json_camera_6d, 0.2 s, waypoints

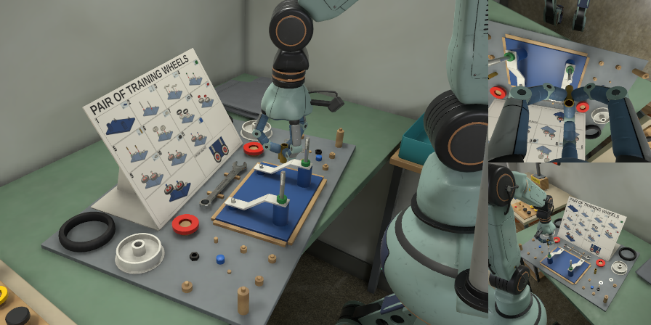R 79 -19 870, 0 85 53, -67 39 -62, 9, tips 0 -13 132, 11 6 132, -11 6 132. Base. Camera 644, 0 -85 -53
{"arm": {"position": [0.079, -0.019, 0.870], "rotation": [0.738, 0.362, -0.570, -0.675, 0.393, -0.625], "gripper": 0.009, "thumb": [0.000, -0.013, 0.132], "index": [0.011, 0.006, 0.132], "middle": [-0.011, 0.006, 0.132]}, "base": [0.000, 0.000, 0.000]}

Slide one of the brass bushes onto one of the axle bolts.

{"arm": {"position": [0.079, -0.005, 0.877], "rotation": [0.738, 0.356, -0.573, -0.675, 0.398, -0.621], "gripper": 0.000, "thumb": [0.000, -0.010, 0.129], "index": [0.004, 0.002, 0.127], "middle": [-0.005, 0.003, 0.127]}, "base": [0.000, 0.000, 0.000]}
